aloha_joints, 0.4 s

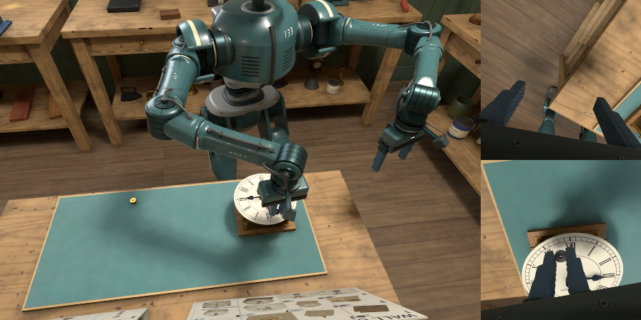R joints 92 29 -95 78 97 -90 -124, 523 -151 945, -10 0 -99, -14 -99 1, 15. L joints 101 38 -100 86 -81 88 53, 520 197 994, 0 0 -100, 9 -100 0, 90. Torso joints 388. Base. Camera 916 -423 1632, -63 27 -73, 38 93 1
[1.771, 0.664, -1.745, 1.509, -1.414, 1.530, 0.917, 0.82, 1.608, 0.511, -1.666, 1.361, 1.696, -1.565, -2.160, 0.13, 0.388, 0.000, 0.000, 0.000]

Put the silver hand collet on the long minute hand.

[1.779, 0.662, -1.741, 1.506, -1.408, 1.540, 0.916, 0.82, 1.676, 0.639, -1.681, 1.699, 1.746, -1.564, -1.954, 0.00, 0.383, 0.000, 0.000, 0.000]
